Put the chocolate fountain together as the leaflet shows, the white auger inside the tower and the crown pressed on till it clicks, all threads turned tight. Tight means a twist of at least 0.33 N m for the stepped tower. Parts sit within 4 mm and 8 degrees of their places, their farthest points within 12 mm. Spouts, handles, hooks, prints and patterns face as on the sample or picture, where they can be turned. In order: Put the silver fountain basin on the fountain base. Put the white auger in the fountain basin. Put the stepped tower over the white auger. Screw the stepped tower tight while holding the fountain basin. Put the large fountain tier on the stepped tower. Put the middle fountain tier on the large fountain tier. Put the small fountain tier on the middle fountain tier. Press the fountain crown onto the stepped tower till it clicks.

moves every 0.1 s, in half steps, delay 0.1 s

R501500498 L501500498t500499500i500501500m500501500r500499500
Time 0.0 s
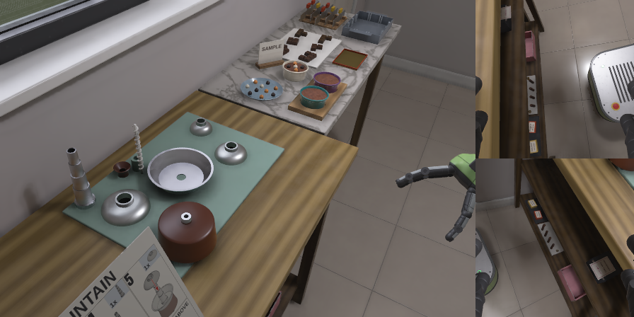C541 R611657400429565473445473579126t518426647i518574647m482574647r482426647e636608344 L533658297523581555579518441126t518574647i518426647m482426647r482574647e593620249

R493496508508494499500t500506500i500494500m500494500r500506500 L493490502498494499500t500494500i500506500m500506500r500494500
R480490523518486500500t500512500i500489500m500489500r500511500e499520507 L480476504493486496500t500488500i500512500m500512500r500488500
R465486534534476498500t500511500i500489500m500489500r500511500 L467460508487476494500t500489500i500511500m500511500r500489500
R454486537546466495500t500509499i500490499m500490499r500510499 L461452511484464491500t500491500i500511500m500511500r500489500
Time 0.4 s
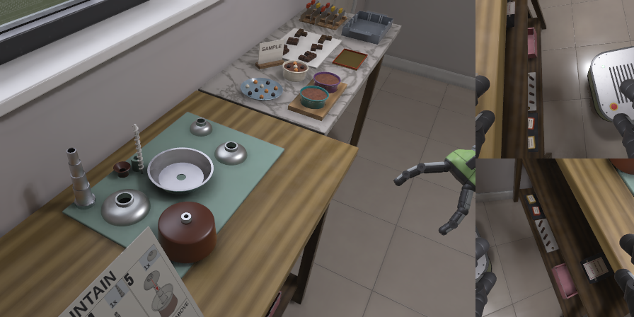C541 R608656404432569475438464570110t518437647i518563647m482563647r482437647e636611345 L529654298520583553584513448110t518563647i518437647m482437647r482563647e590619250

R447484536555458492500t500506500i500489500m500489500r500511500 L460450513481456491500t500494500i500511500m500511500r500489500
R447486531556452491500t500505500i500489500m500489500r500511500 L462454510479452490500t500495500i500511500m500511500r500489500
R446486525553448491500t500505500i500488500m500488500r500512500 L465456509481450491500t500495500i500511500m500511500r500489500
R448486521553444491500t500507500i500489500m500489500r500511500 L468458509482450493500t500493500i500511500m500511500r500489500
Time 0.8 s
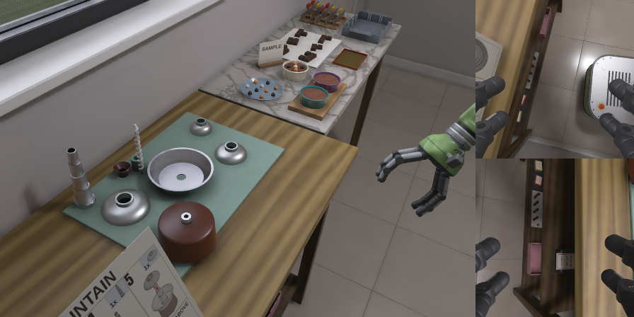C541 R597654411444581482418449528089t518445647i518550647m482550647r482450647e635613346 L521644301510589545597501477089t518555647i518450647m482450647r482550647e585613251

R446486516553440491500t500508500i500489500m500489500r500511500 L469460508484450494500t500492500i500511500m500511500r500489500
R443486514553436491500t500508500i500488500m500488500r500512500 L469460508488448495500t500492500i500511500m500511500r500489500
R441484510550430491500t500509500i500488500m500488500r500512500 L471462509490448496500t500491500i500511500m500511500r500489500
R439484506549426492500t500509500i500489500m500489500r500511500 L471464509490448496500t500491500i500505500m500505500r500495500
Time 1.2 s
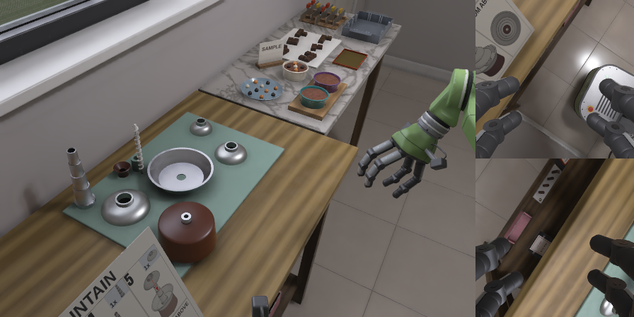C541 R585652415456590491416456470065t518455647i518536647m482536647r482464647e632612348 L514637302498592538599496514066t518545647i518463647m482463647r482537647e581608253

R438484501548420494500t500509500i500495500m500495500r500505500 L472464508490448499500t500492500i500505500m500505500r500495500
R436484497546418493500t500511500i500496500m500496500r500504500 L472462508492448501500t500490500
R436482492545414494500t500501499i500497499m500497499r500503499 L472462508494448500500t500491499i500516497m500516497r500484497
R432480486544412496500t500509498i500483496m500483496r500518496 L471460509496446502500t500498500i500501500m500501500r500499500
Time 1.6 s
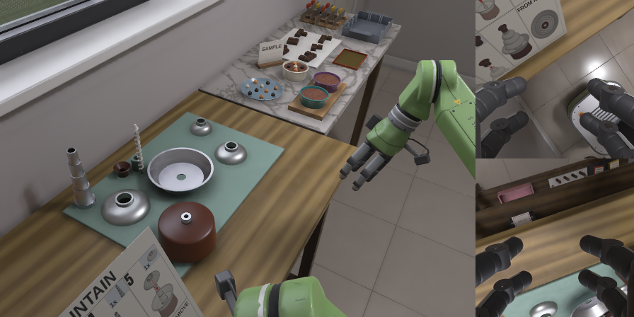C541 R572649415464593498449479417048t518466647i518530647m482530647r482470647e629610350 L507629304487595529587497550047t518533647i518470646m482470646r482530646e578603256

R431478482544410496500t500503500i500499500m500499500r500501500 L468460509497446503500t500494499i500505499m500505499r500495499
R430478476541408496500t500504501 L467458511499446504500t500500501i500493501m500493501r500507501
R430478471541408496500t500502501 L464456511499448504500t500501500
R428474464541406496500t500502500 L461450511500450506500t500502500
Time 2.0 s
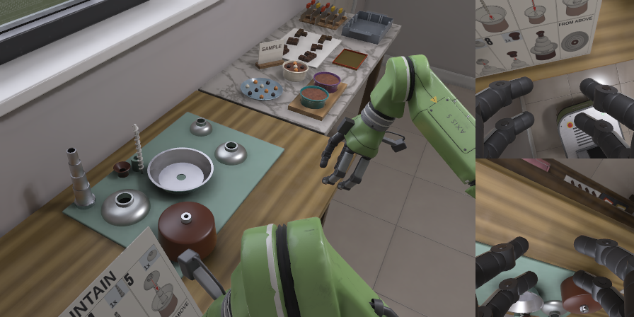C541 R557644411467594504511508401041t518470647i518527647m482527647r482473647e624608351 L499621306475595520562499579046t518531647i518470647m482470647r482530646e573600261

R425472455542408494500 L462452510502458507500i500498500m500498500r500502500
R421468447542408494500i500501500m500501500r500499500 L468460506503468505500
R421466439541416493500 L480472504502482504500
R423464433535426491500 L492486501
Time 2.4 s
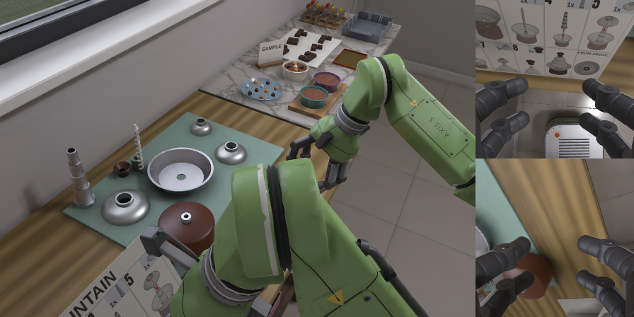C541 R541639401467594511568532434041t518471646i518529647m482529647r482471647e619605350 L492613308468594514542500591048t518532647i518468647m482468647r482532647e568595265

R435470438525446493500
R453476454517466496500 L503500497
R474486472508482497500
hold
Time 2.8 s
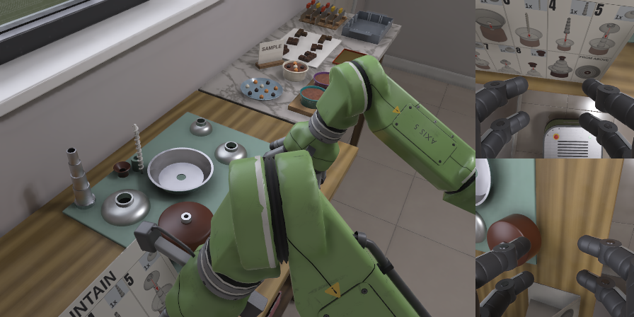C541 R530634391468594515585535461041t518471646i518529647m482529647r482471647e614602349 L492612308468594514541500591048t518532647i518468647m482468647r482532647e568595265

hold
R503500500
hold
hold
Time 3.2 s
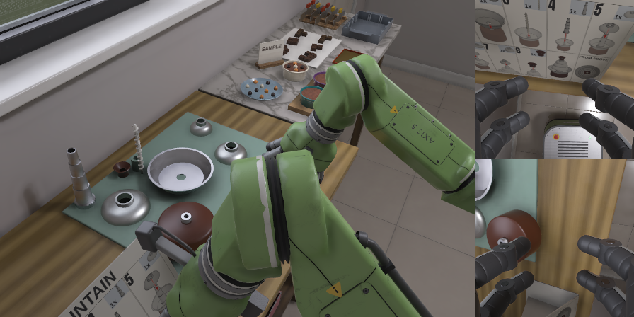C541 R529634391468594515585535461041t518471646i518529647m482529647r482471647e614602349 L492612308468594514542500591048t518532647i518468647m482468647r482532647e568595265

L503498497
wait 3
B501498500
B504492499
B508484498
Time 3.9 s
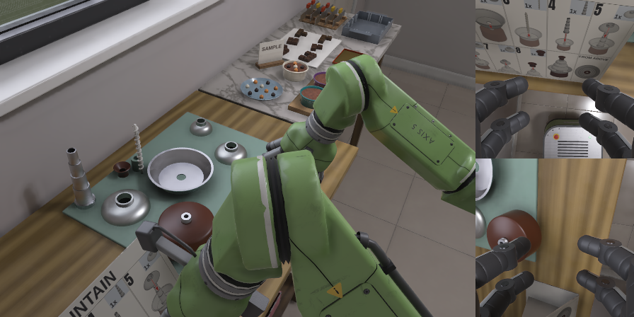C541 R530633392468594515585535461041t518471646i518529647m482529647r482471647e614602351 L492612309468593515542500591048t518532647i518468647m482468647r482532647e568595266

B513476497
B517468496
B521460494
B524453493
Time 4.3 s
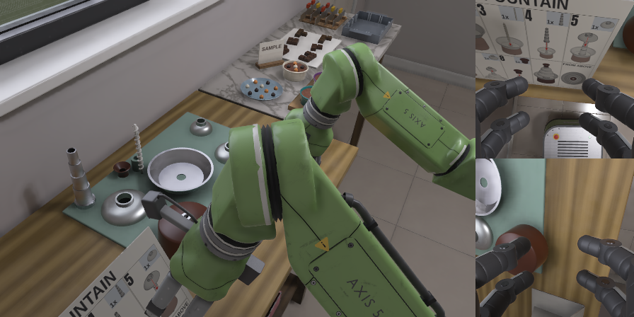C541 R530634407469594515585535460041t518471646i518529647m482529647r482471647e614602365 L491612324468594515543500590048t518532647i518468647m482468647r482532647e566595281

B527448493
B529444493
B530441492
B532437491
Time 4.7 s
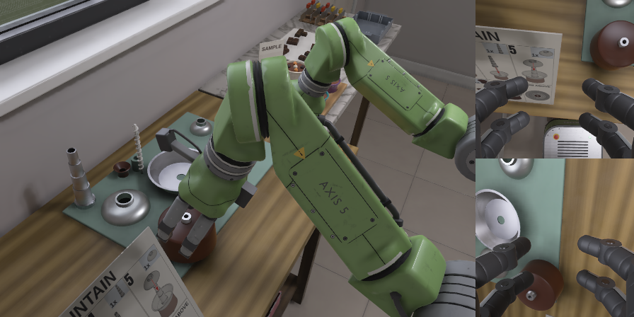C541 R531634435469594516584535458041t518471646i518529647m482529647r482471647e614602391 L491612353468594516545500589048t518532647i518468647m482468647r482532647e565595308

B533435491
B534434491
B534435492
B533436492
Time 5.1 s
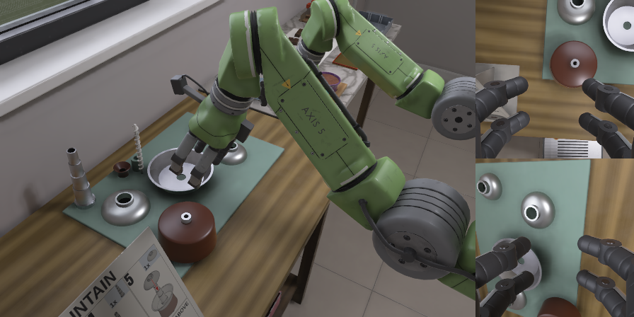C541 R534634468469594516583535456041t518471646i518529647m482529647r482471647e615602422 L491612388469594516547500588048t518532647i518468647m482468647r482532647e564595340

B531439492
B529443492
B528448493
B525453493
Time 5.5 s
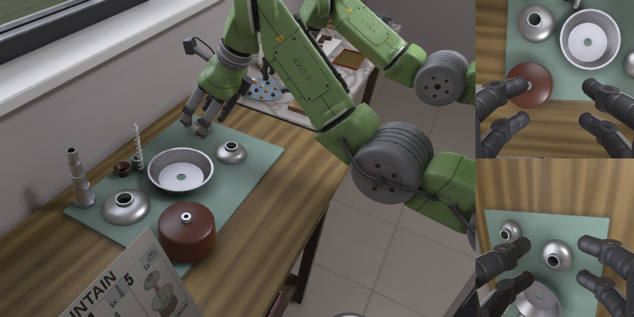C541 R537634498470594517582535454041t518471646i518529647m482529647r482471647e617602449 L493612418469594517549501587048t518532647i518468647m482468647r482532647e564595368

L500500493 B521459494
B517465495
B514473497
R503496492502500501500 B510481498
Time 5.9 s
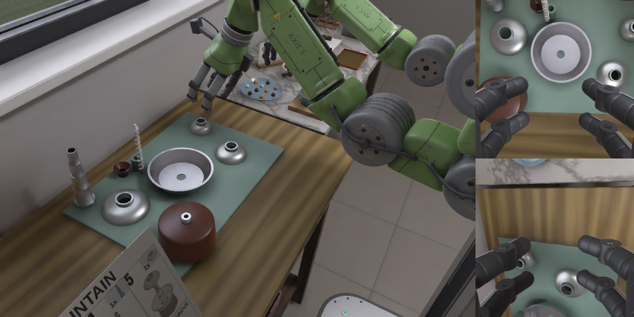C541 R539634516470594517581535453041t518471646i518529647m482529647r482471647e619602466 L494612437469594517550501587048t518532647i518468647m482468647r482532647e565595386

B506490499
hold
hold
hold
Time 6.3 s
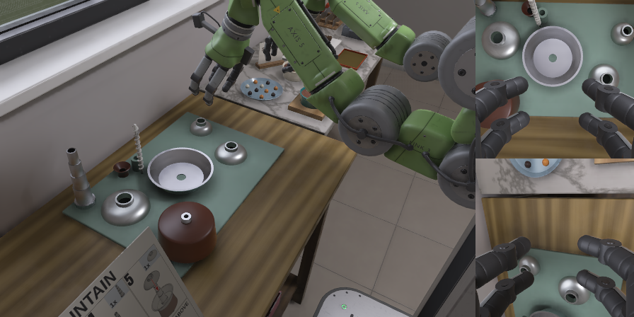C541 R539634519469594518581535453041t518471646i518529647m482529647r482471647e619603468 L493612439469594517550501586048t518532647i518468647m482468647r482532647e565595389

hold
R502500504
hold
hold
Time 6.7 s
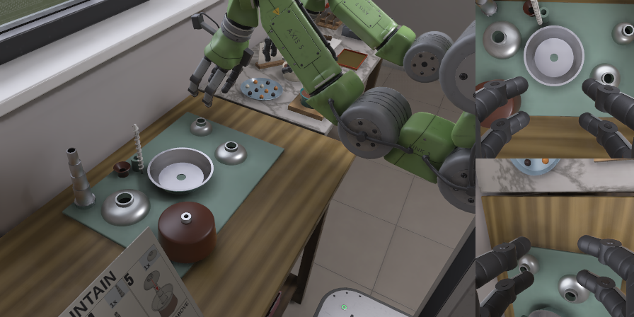C541 R539634519470594518581535453041t518471646i518529647m482529647r482471647e619603469 L493612439469594517550500586048t518532647i518468647m482468647r482532647e565595389

hold
hold
hold
E501500
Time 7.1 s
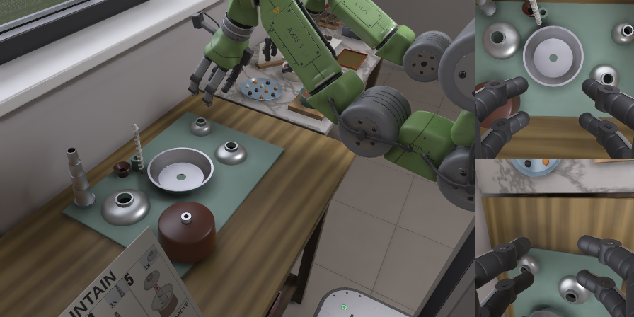C541 R539634519470594518581535453041t518471646i518529647m482529647r482471647e619603469 L493612439469594517550500586048t518532647i518468647m482468647r482532647e565595389

E516501
E544503
E579506
E609508
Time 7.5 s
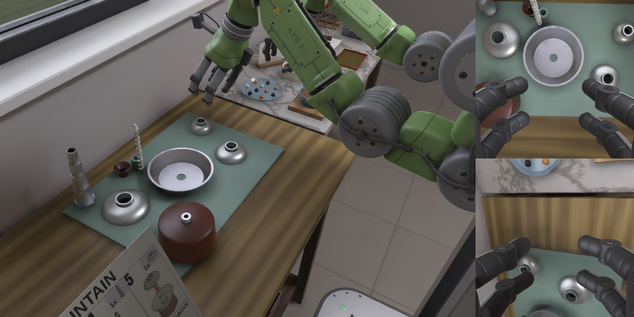C541 R539634519470594518581535453041t518471646i518529647m482529647r482471647e619603469 L493612440469594517550500586048t518532647i518468647m482468647r482532647e565595389

E625510
E622509
E601508
E566505
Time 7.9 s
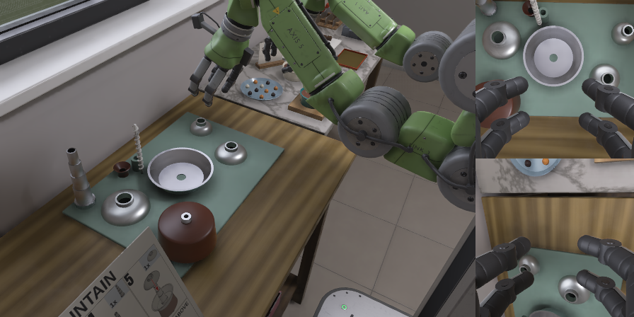C541 R539634519470594518581535453041t518471646i518529647m482529647r482471647e619603469 L493612439469594517550500586048t518532647i518468647m482468647r482532647e565595389

hold
hold
hold
hold
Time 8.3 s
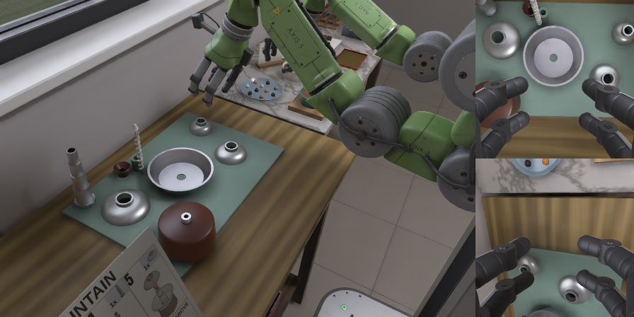C541 R539634519470594518581535453041t518471646i518529647m482529647r482471647e619603469 L493612439469594517550500586048t518532647i518468647m482468647r482532647e565595389

hold
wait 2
B496493493
B490481482
B486473474
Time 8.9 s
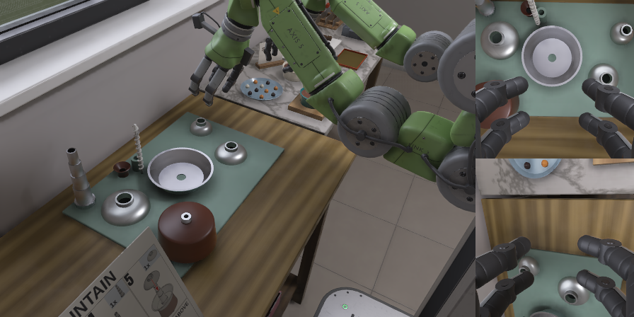C541 R542634521471594519580535452041t518471646i518529647m482529647r482471647e623603471 L495613443470594519552500585048t518532647i518468647m482468647r482532647e567595392

B487475476
B493486487
hold
hold
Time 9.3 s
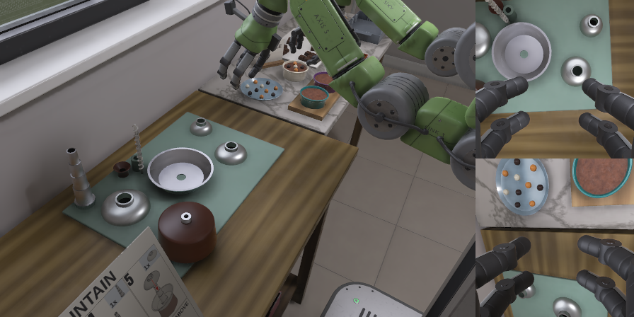C541 R559634533470593519577536448041t518471646i518529647m482529647r482471647e633603475 L509611457469593519556502583048t518532647i518468647m482468647r482532647e573595400

hold
hold
hold
hold
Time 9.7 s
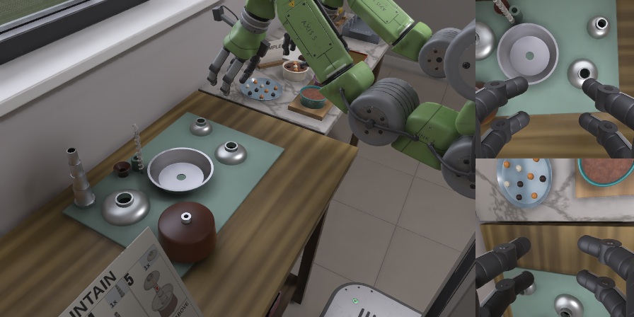C541 R553634529471594520578535448041t518471646i518529647m482529647r482471647e632603475 L503613452471594520556500583048t518532647i518468647m482468647r482532647e573595399

hold
hold
hold
hold
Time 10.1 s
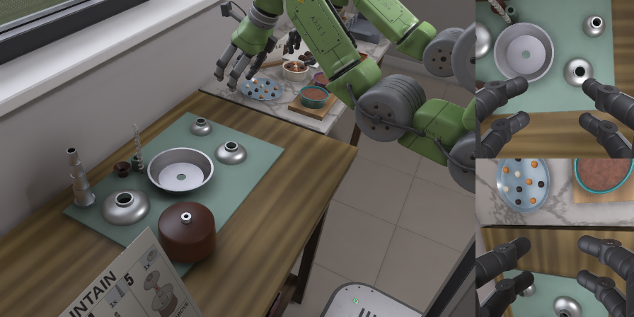C541 R556634531470594520578535448041t518471646i518529647m482529647r482471647e632603475 L506612455470593519556501583048t518532647i518468647m482468647r482532647e573595399

R489506476 L479500483
R486514456500498500500 L464498474
R478526431501496502500 L442498462
R469532415501496502500 L423500452501498502500
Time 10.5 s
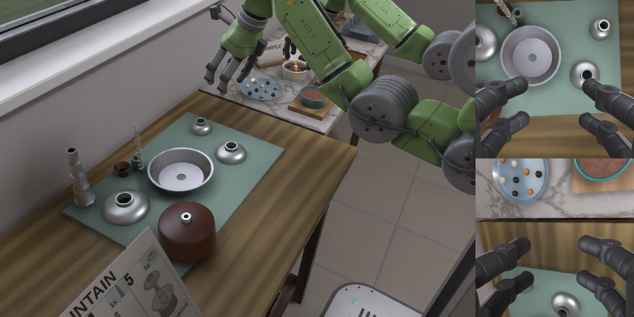C541 R552637522470593520578536449041t518471646i518529647m482529647r482471647e633605472 L498613450471594519556500583048t518532647i518468647m482468647r482532647e569595399

R462538405501494502500 L411500445
R457538402501494504500 L404502443
R455538400501492504500 L403502441501498502500
R453536401501492504500 L404502443501496502500
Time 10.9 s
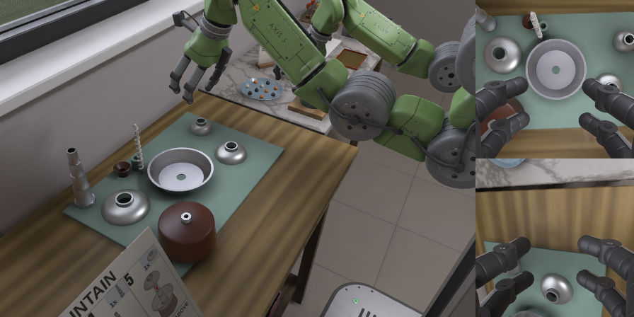C541 R544645503468593519580537453041t518471646i518529647m482529647r482471647e634609467 L479613438470594519555500584048t518532647i518468647m482468647r482532647e558592397

R453534403499490504500 L406500444
R453532403500490506500 L406498444501498502500
R450532406502490506500 L408498442501496504500
R446530407501490504500 L408500442
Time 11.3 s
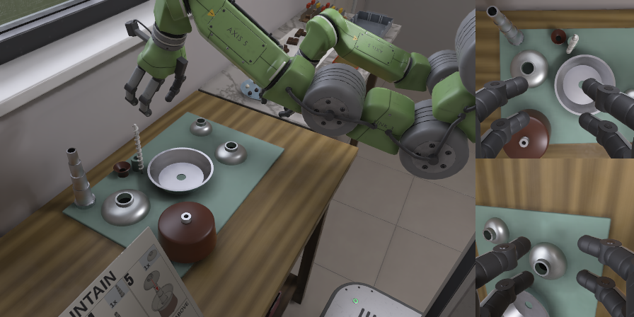C541 R533652483464592518582540459041t518471646i518529647m482529647r482471647e630613463 L459613427470593519553500585048t518532647i518468647m482468647r482532647e545588395

R442530408501490504500 L406500442
R441530410499490504500 L404500445502498501500
R437528413499488504500 L409500446
R432526417501488502500 L416498450501498504500
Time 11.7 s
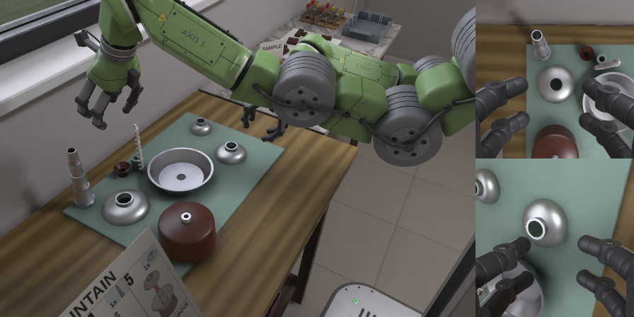C541 R520658464461591516584542465041t518471646i518529647m482529647r482471647e621614459 L439614415470593520552498586048t518532647i518468647m482468647r482532647e530580390

R429526420501488502500 L436496461499498504500
R426528425500488500500 L457496472
R424530433498488499500 L480498487
R425532444498490499500
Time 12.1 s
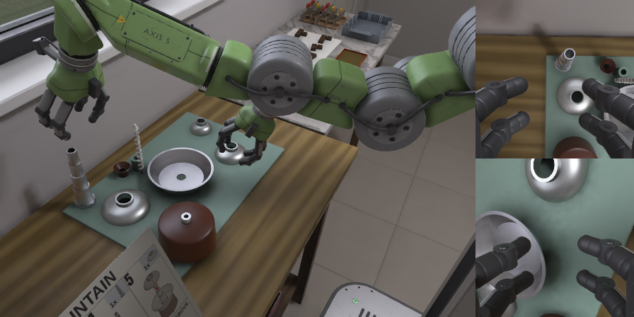C541 R504665447461591514587541472041t518471646i518529647m482529647r482471647e605611453 L428614409469593519551499586048t518532647i518468647m482468647r482532647e523574388

R441530466498492501500
R460526484498494501500
R482516496
R495504503
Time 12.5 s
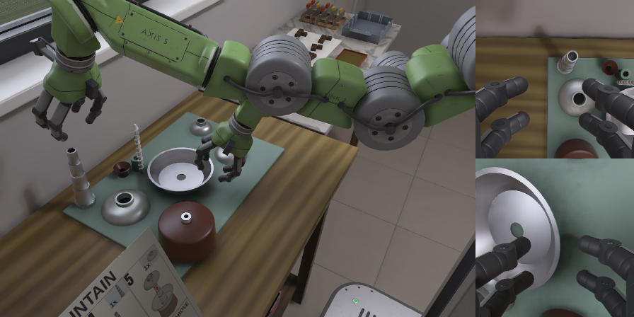C541 R495671442462592512588540475041t518471646i518529647m482529647r482471647e595607450 L428614409468593519551500586048t518532647i518468647m482468647r482532647e523574388

hold
hold
hold
hold
R504498501 L504498501
